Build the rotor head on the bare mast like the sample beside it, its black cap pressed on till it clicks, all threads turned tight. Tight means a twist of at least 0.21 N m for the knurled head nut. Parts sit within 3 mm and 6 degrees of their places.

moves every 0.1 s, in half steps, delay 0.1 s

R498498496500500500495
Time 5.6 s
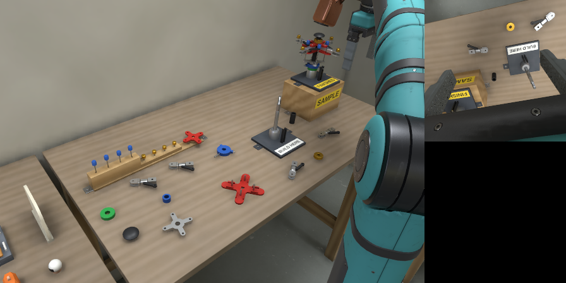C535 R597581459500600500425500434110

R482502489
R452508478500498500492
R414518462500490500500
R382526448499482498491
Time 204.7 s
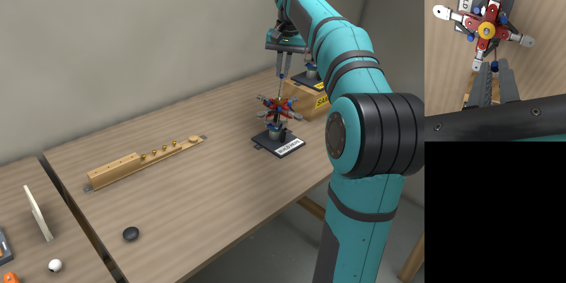C535 R555604487501600500405501532010

hold
R499502498
R499508498
R499514498
R501516497
R501512497
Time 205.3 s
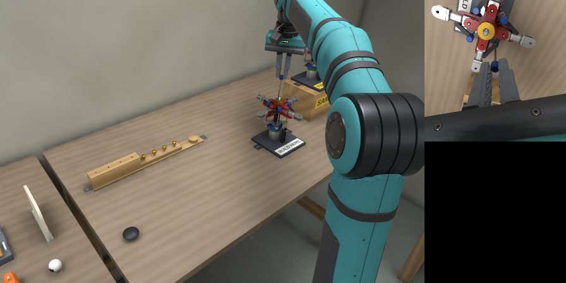C535 R554605487501600500405501532010

hold
hold
hold
hold
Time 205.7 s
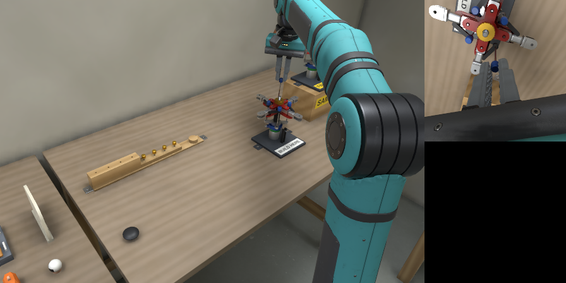C535 R555607487501600500405501532010

R500518496503500501500
R500540496
R500560496
R498564496503500501500
R498558496
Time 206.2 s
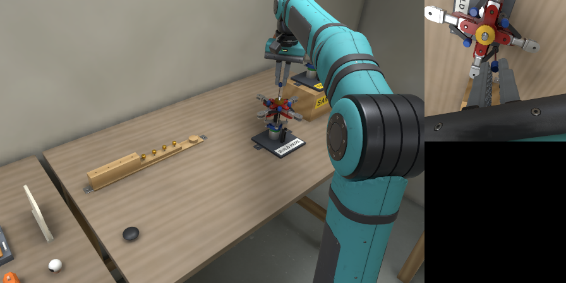C535 R555613487501600501405500532010

R498546496
R501532497
R501522497
hold
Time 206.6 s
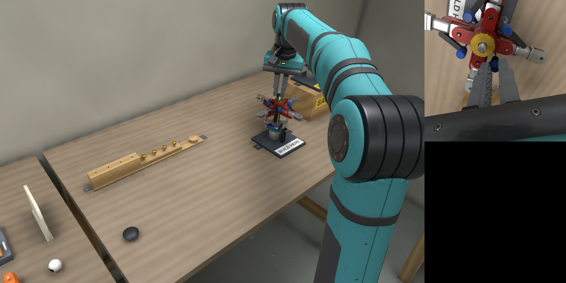C535 R555621487501600502405500532010

hold
hold
R499498498
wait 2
R499498498500500500510
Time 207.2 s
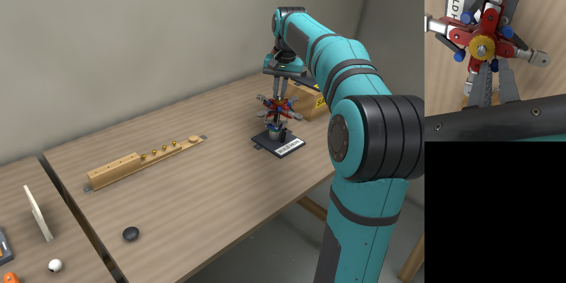C535 R555623487501600502405500532010

R501496497500500500506
hold
hold
R498498496
R498498496
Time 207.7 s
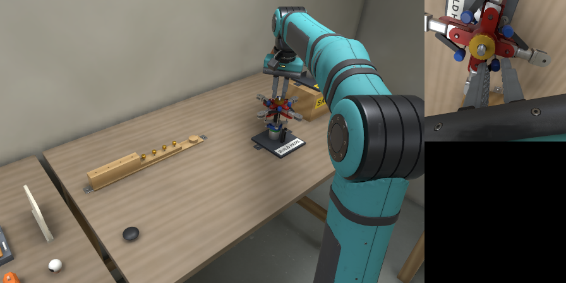C535 R555622487501600502405500532016

hold
hold
R498474496500500500503
R491452495500500500505
R470434487500502500500
